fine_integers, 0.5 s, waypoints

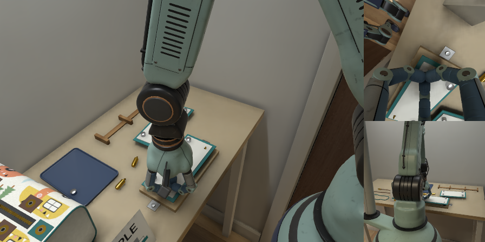R 284 113 40, 0 -1 -100, 98 18 0, 0, tips 0 -7 132, 7 5 132, -7 5 132. Base. Camera 12 346 540, 54 -54 -65, -72 -69 -3
28380,11268,3994,20114,24104,-77,0,0,-654,13155,702,498,13169,-741,483,13171,0,0,0

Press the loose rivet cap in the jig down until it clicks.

28435,11227,3700,20058,24243,-19,994,0,829,12166,-1227,-735,11499,1252,-673,11504,2,3,0
